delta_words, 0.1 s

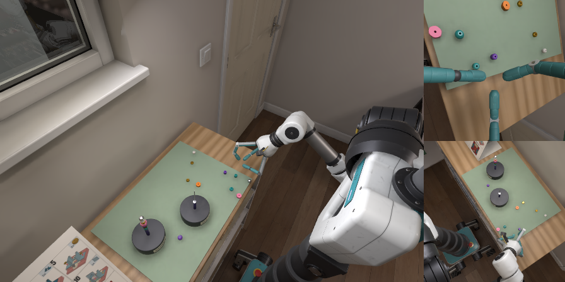R 145 817 602, -56 82 7, -25 -25 94, 27, tips 0 -20 167, 17 10 167, -17 10 167. Camera 1763, 3 75 66, 100 -4 0

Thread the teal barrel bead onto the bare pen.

R right 1 down 21 near 16 tipaway 2 ccw 1 tipright 4 open 1t500500500i500500500m500500500
